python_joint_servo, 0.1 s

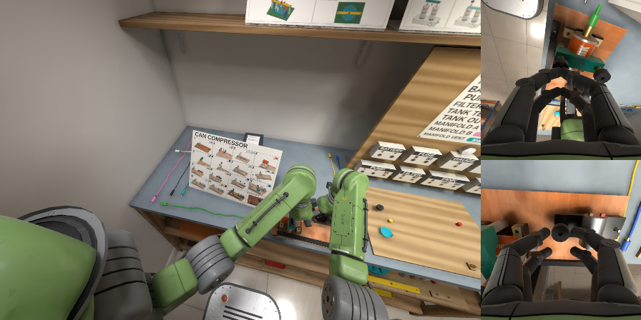R joints 7 -27 85 47 132 132 -148, 467 -243 72, 0 0 -100, 6 -100 0, 31, tips 19 -24 147, 18 24 147, -18 24 146, -18 -24 146. L joints -42 -12 71 60 59 -134 -72, 406 -141 142, 7 -25 -97, 97 23 1, 0, tips 18 4 145, 18 -5 146, -18 -5 146, -18 5 146. Torso joints 763. Base. Camera 107 18 749, 65 15 -74, 23 -97 0
right.servo_j([0.118, -0.478, 1.486, 0.820, 2.301, 2.303, -2.588])
right.gripper.move(0.031)
right.move_thumb(0.019, -0.024, 0.147)
right.move_index(0.018, 0.024, 0.147)
right.move_middle(-0.018, 0.024, 0.146)
right.move_ring(-0.018, -0.024, 0.146)
left.servo_j([-0.727, -0.203, 1.235, 1.041, 1.021, -2.346, -1.255])
left.gripper.move(0.000)
left.move_thumb(0.018, 0.004, 0.145)
left.move_index(0.018, -0.005, 0.146)
left.move_middle(-0.018, -0.005, 0.146)
left.move_ring(-0.018, 0.005, 0.146)
torso.move(0.763)
base.move(0.000, 0.000, 0.000)

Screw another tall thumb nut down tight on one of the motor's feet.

right.servo_j([0.117, -0.473, 1.481, 0.822, 2.298, 2.307, -2.563])
right.gripper.move(0.020)
right.move_thumb(0.019, -0.017, 0.147)
right.move_index(0.018, 0.017, 0.147)
right.move_middle(-0.018, 0.019, 0.146)
right.move_ring(-0.018, -0.020, 0.146)
left.servo_j([-0.722, -0.207, 1.209, 1.050, 1.011, -2.319, -1.276])
left.move_thumb(0.018, -0.013, 0.137)
left.move_index(0.018, 0.022, 0.131)
left.move_middle(-0.018, 0.019, 0.132)
left.move_ring(-0.018, -0.019, 0.132)
